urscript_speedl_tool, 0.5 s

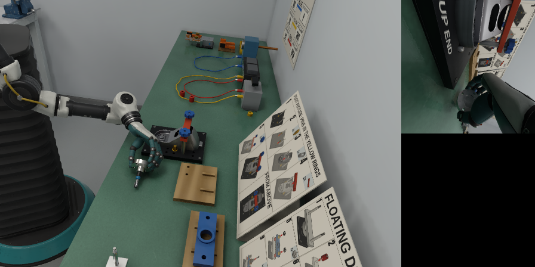R -123 661 703, -10 56 -82, 99 0 -12, 54, tips 16 12 124, 21 79 125, 4 82 125, -13 77 122, -28 76 109. Base. Camera 1511, 6 59 81, 100 -10 0

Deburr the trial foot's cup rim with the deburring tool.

speedl(in_tool([-0.042, 0.002, -0.155, 0.04, 0.68, -0.03]), a=5)
rq_move(151)
set_thumb([-0.002, 0.001, -0.001])
set_index([0.000, 0.000, 0.000])
set_middle([0.000, 0.000, 0.000])
set_ring([0.000, 0.000, 0.000])
set_little([0.000, 0.000, 0.000])
set_base([0.000, 0.000, 0.000])
